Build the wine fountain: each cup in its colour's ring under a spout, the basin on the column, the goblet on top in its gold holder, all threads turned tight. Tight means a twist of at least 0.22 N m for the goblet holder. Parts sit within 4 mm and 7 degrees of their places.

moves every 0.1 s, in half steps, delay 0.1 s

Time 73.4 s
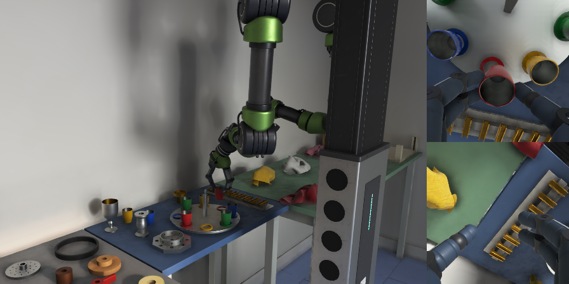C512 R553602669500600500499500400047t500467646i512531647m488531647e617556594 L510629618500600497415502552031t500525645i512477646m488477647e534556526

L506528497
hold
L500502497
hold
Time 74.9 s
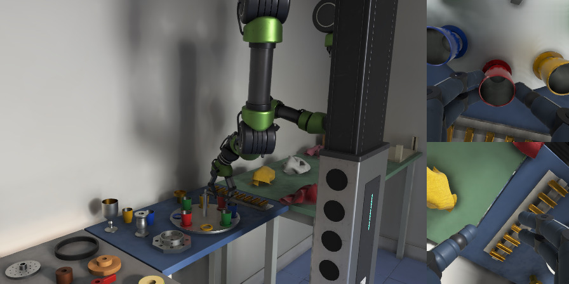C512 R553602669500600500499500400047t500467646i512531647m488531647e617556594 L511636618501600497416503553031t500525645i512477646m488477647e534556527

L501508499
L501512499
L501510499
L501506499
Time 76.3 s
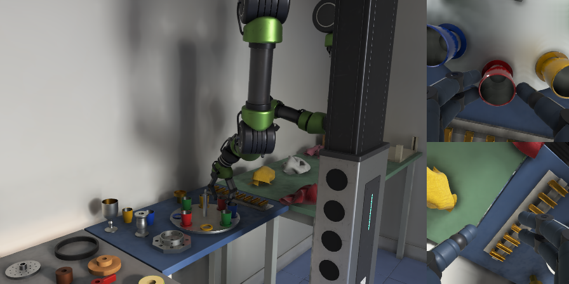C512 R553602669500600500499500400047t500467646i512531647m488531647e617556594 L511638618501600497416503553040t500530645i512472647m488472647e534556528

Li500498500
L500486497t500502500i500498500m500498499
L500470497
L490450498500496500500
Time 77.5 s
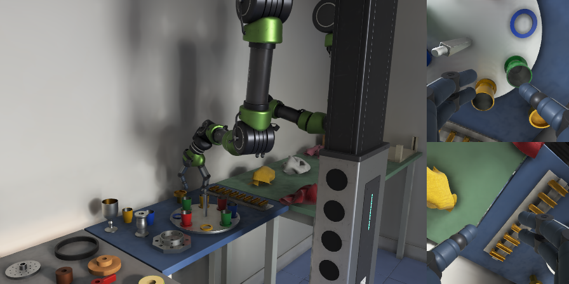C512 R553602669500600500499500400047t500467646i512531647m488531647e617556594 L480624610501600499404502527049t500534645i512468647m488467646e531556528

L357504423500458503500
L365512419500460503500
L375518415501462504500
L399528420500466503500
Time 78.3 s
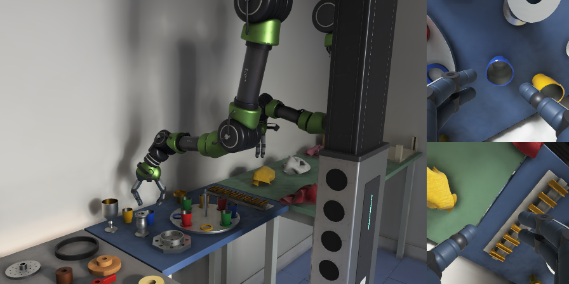C512 R553602669500600500499500400047t500467646i512531647m488531647e617556594 L443632587501600500401501488049t500534645i512468647m488467646e522555532

hold
hold
hold
hold
L501500499
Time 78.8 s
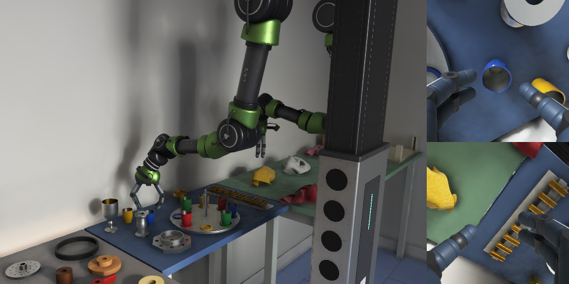C512 R553602669500600500499500400047t500467646i512531647m488531647e617556594 L442634586500600500401500488049t500534645i512468647m488467646e521555532

L501504499
L503518497
L503530497t500496500i500505500m500504500
L503534497
L501530499t500496500i500505500m500504500
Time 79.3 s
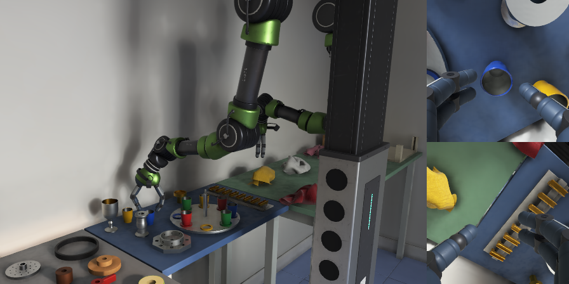C512 R553602669500600500499500400047t500467646i512531647m488531647e617556594 L442636586500600500401500488049t500534645i512468647m488467646e521555533

L501518499t500496500i500505500m500504500
Lt500496500i500505500m500504500
L501500499t500496500i500505500m500504500
Lt500496500i500505500m500504500
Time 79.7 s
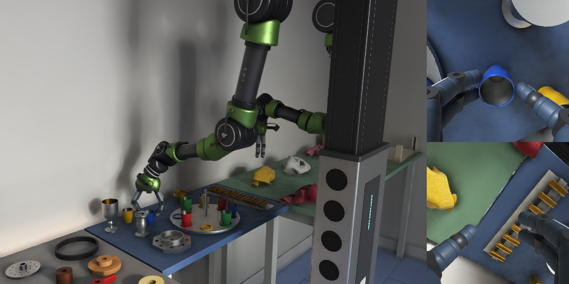C512 R553602669500600500499500400047t500467646i512531647m488531647e617556594 L442641586500600500401500488037t500528645i512475647m488473646e520554534

Lt500501500i500501500m500504500
Lm500504500
Lt500499500i500501499m500499500
Lt500494499i500504499m500501500
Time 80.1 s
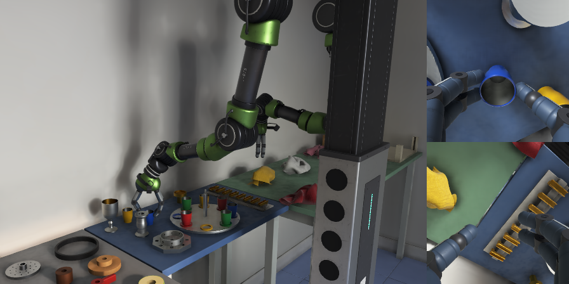C512 R553602669500600500499500400047t500467646i512531647m488531647e617556594 L442641586500600500401500488034t500528645i512477647m488476646e520554534

Lt500491498i500506498m500503499
Li500506499m500505499
Li500507499
Lm500506499
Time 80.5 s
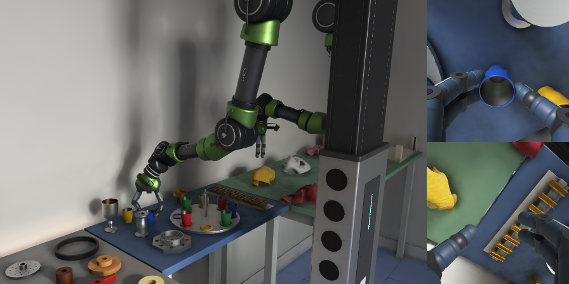C512 R553602669500600500499500400047t500467646i512531647m488531647e617556594 L442641586500600500401500488031t500525645i512477646m488476646e520555534

Li500507498
L501494499
L503484500i500507498
L513472505501504499500t500493498
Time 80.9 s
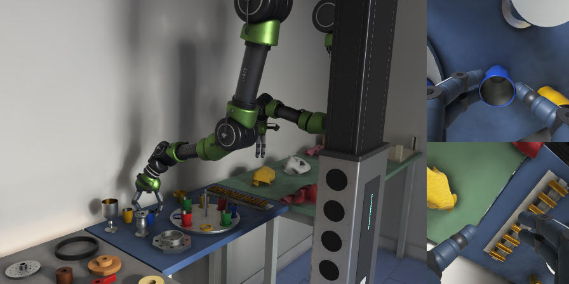C512 R553602669500600500499500400047t500467646i512531647m488531647e617556594 L442641586500600500401500488031t500525645i512477647m488477647e520555534

L539464515500510497500i500507498m500506498
L567464524500518497500t500492498
L594472535500526497500
L605484538500528497500i500508498
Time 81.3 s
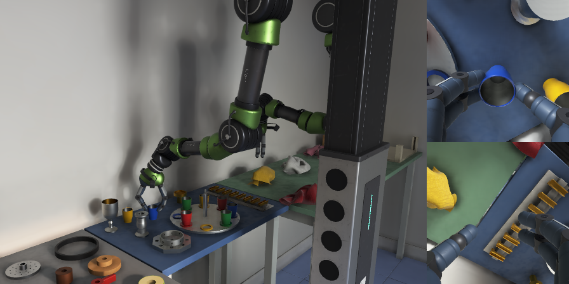C512 R553602669500600500499500400047t500467646i512531647m488531647e617556594 L448636588501600500400501493031t500525645i512478647m488477646e524555531

L598494536499526496500t500491498
L580504529499522496500
L555510520500516497500
L532514513501510499500m500507498
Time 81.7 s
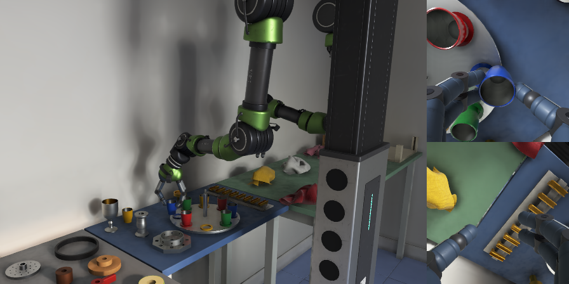C512 R553602669500600500499500400047t500467646i512531647m488531647e617556594 L465634595502600499400502508031t500525645i512478647m488477646e530556526

L517510506
L507504502501502499500
L503500497
hold
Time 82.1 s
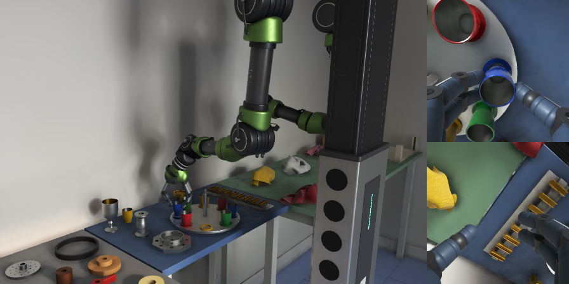C512 R553602669500600500499500400047t500467646i512531647m488531647e617556594 L468636597503600499401503513031t500525645i512478647m488477646e531556526

hold
hold
L501500499
hold
L503506497
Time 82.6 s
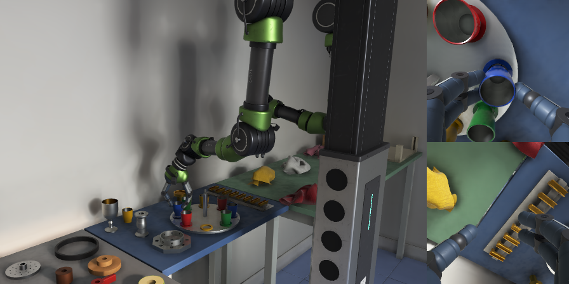C512 R553602669500600500499500400047t500467646i512531647m488531647e617556594 L469636596503600499401503513031t500525645i512478647m488477646e531556525

L503510497
L503512497
L501510499
hold
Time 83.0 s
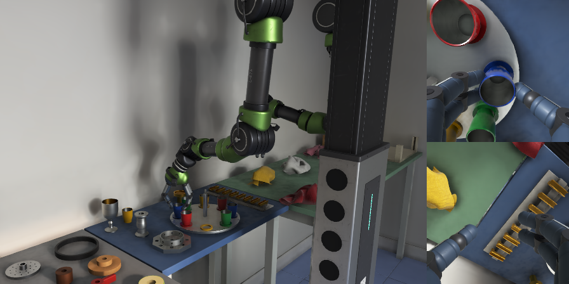C512 R553602669500600500499500400047t500467646i512531647m488531647e617556594 L469638596503600499401503513031t500525645i512478647m488477646e531556525

hold
hold
Lt500495499i500505499m500504499
L500498497t500499500i500501500m500501500
Lt500501500i500499500m500499500
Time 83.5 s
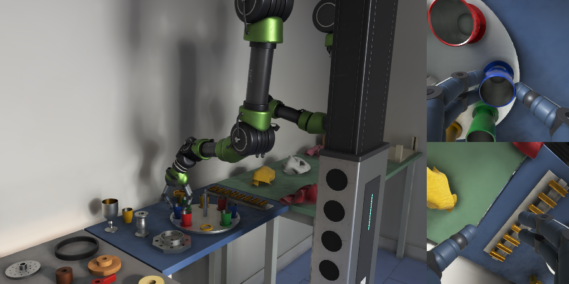C512 R553602669500600500499500400047t500467646i512531647m488531647e617556594 L469638596503600499401503513031t500525645i512477647m488477646e531556526

Lt500503500i500497500m500497500
Lt500504500i500496500m500496500
Lt500506500i500492500m500494500
Lt500504500i500494500
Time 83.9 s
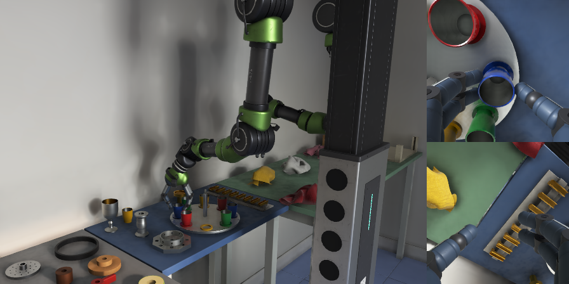C512 R553602669500600500499500400047t500467646i512531647m488531647e617556594 L469638596503600499401503513038t500529645i512474647m488473646e531556526

hold
Lt500502500i500498499m500497500
L500484500
L497468500i500499500
L469458496500494500500
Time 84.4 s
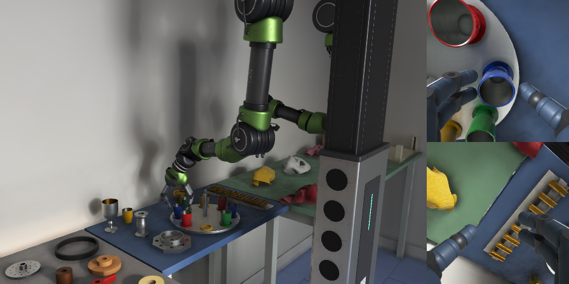C512 R553602669500600500499500400047t500467646i512531647m488531647e617556594 L469638596503600499401503513047t500532645i512469647m488469647e531556525

L434460491499488501500
L389470488500482503500
L355482484500478503500
L335492481500476503500
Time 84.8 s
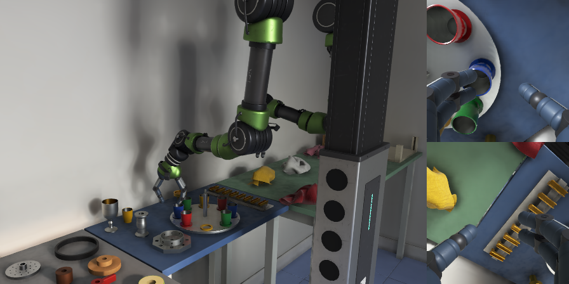C512 R553602669500600500499500400047t500467646i512531647m488531647e617556594 L462632595503600499400503509048t500533645i512468647m488468647e528556528

L332500481501476504500
L355508481500478506500
L386512485500482506500
L427516490500488503500
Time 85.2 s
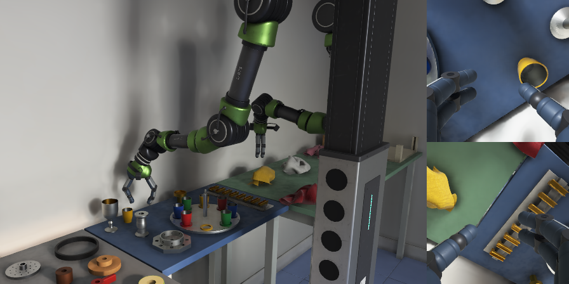C512 R553602669500600500499500400047t500467646i512531647m488531647e617556594 L431631592502600500400502493048t500533645i512468647m488468647e511552540

L459516495500492503500
L483512497
hold
hold
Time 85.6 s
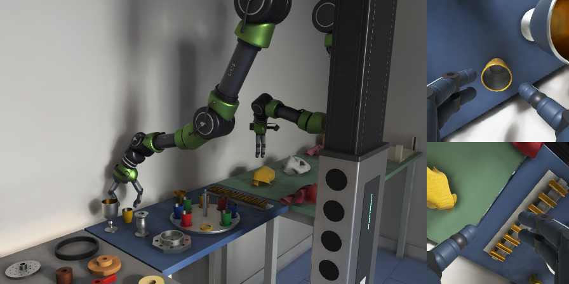C512 R553602669500600500499500400047t500467646i512531647m488531647e618556594 L421634591500600500401500487048t500533645i512468647m488468647e503548544

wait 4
L503498500
hold
hold
hold
L504512496
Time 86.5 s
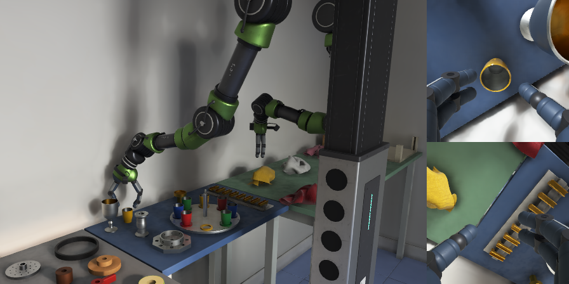C512 R553602669500600500499500400047t500467646i512531647m488531647e618556594 L421634591500600500401500487048t500533645i512468647m488468647e503548544

L506526494t500496500i500505500m500504500
L506534494t500495500m500505500
L504532496i500505500m500505500
L504522499t500496500i500505500m500505500
